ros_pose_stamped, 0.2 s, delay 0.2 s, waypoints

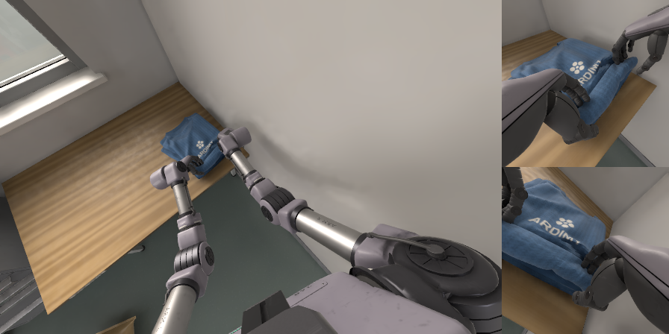R 651 -94 93, 3 -1 -100, 94 34 2, 44, tips 15 18 124, 23 78 124, 5 75 125, -13 75 121, -34 73 110. L 585 71 101, -20 -45 -87, -98 15 14, 44, tips 15 -17 124, 23 -76 125, 5 -77 124, -13 -75 121, -34 -74 110. Base. Camera 211 -24 877, 33 -16 -93, -43 -90 0
right_pose: {position: {x: 0.6513, y: -0.0944, z: 0.0934}, orientation: {x: 0.575, y: 0.818, z: 0.003, w: 0.015}}
right_gripper: {position: 0.0440}
right_thumb: {thumb_x: 0.0145, thumb_y: 0.0176, thumb_z: 0.1241}
right_index: {index_x: 0.0233, index_y: 0.0777, index_z: 0.1236}
right_middle: {middle_x: 0.0050, middle_y: 0.0753, middle_z: 0.1250}
right_ring: {ring_x: -0.0132, ring_y: 0.0746, ring_z: 0.1213}
right_little: {little_x: -0.0335, little_y: 0.0732, little_z: 0.1099}
left_pose: {position: {x: 0.5846, y: 0.0709, z: 0.1005}, orientation: {x: 0.641, y: -0.724, z: 0.107, w: 0.232}}
left_gripper: {position: 0.0442}
left_thumb: {thumb_x: 0.0150, thumb_y: -0.0174, thumb_z: 0.1240}
left_index: {index_x: 0.0231, index_y: -0.0761, index_z: 0.1246}
left_middle: {middle_x: 0.0050, middle_y: -0.0771, middle_z: 0.1242}
left_ring: {ring_x: -0.0132, ring_y: -0.0745, ring_z: 0.1214}
left_little: {little_x: -0.0336, little_y: -0.0736, little_z: 0.1096}
base: {forward: 0.0000, left: 0.0000, turn_left: 0.000}

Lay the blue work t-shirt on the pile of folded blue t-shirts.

right_pose: {position: {x: 0.6379, y: -0.0991, z: 0.0954}, orientation: {x: 0.576, y: 0.815, z: -0.052, w: -0.025}}
right_gripper: {position: 0.0436}
right_thumb: {thumb_x: 0.0147, thumb_y: 0.0183, thumb_z: 0.1242}
right_index: {index_x: 0.0236, index_y: 0.0792, index_z: 0.1247}
right_middle: {middle_x: 0.0050, middle_y: 0.0741, middle_z: 0.1254}
right_ring: {ring_x: -0.0133, ring_y: 0.0749, ring_z: 0.1213}
right_little: {little_x: -0.0340, little_y: 0.0749, little_z: 0.1098}
left_pose: {position: {x: 0.5713, y: 0.0662, z: 0.1025}, orientation: {x: 0.642, y: -0.706, z: 0.070, w: 0.292}}
left_gripper: {position: 0.0402}
left_thumb: {thumb_x: 0.0153, thumb_y: -0.0184, thumb_z: 0.1246}
left_index: {index_x: 0.0229, index_y: -0.0745, index_z: 0.1255}
left_middle: {middle_x: 0.0050, middle_y: -0.0750, middle_z: 0.1254}
left_ring: {ring_x: -0.0131, ring_y: -0.0752, ring_z: 0.1213}
left_little: {little_x: -0.0341, little_y: -0.0752, little_z: 0.1089}
base: {forward: 0.0001, left: 0.0000, turn_left: 0.000}
